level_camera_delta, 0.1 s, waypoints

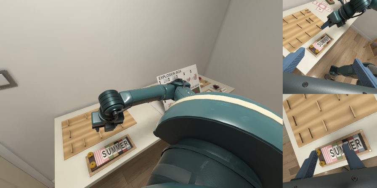R -155 395 307, -31 91 28, 90 20 38, 58. L -280 234 66, 46 61 65, 87 -14 -48, 110. Base. Camera 571, 0 57 82, 100 0 0

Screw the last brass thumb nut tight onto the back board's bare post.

R511486517508489501500 L500499500500500500500 B500500500
